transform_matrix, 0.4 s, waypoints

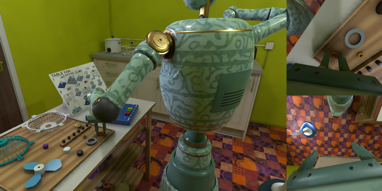R 234 -399 402, 0 0 -100, 57 82 1, 110. L 234 445 23, 0 -1 -100, 36 93 0, 26. Base. Camera -585 618 573, 82 -42 -38, -46 -89 0
right matrix: -0.824 0.567 0.004 0.234 0.567 0.824 0.004 -0.399 -0.002 0.006 -1.000 0.402; gripper: 0.110
left matrix: -0.933 0.359 0.002 0.234 0.359 0.933 -0.005 0.445 -0.003 -0.004 -1.000 0.023; gripper: 0.026
base: 0.000 0.000 0.000

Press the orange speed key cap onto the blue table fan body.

right matrix: -0.824 0.567 0.004 0.235 0.567 0.824 0.004 -0.400 -0.002 0.006 -1.000 0.401
left matrix: -0.922 0.387 0.003 0.236 0.387 0.922 -0.005 0.443 -0.004 -0.003 -1.000 0.055; gripper: 0.000
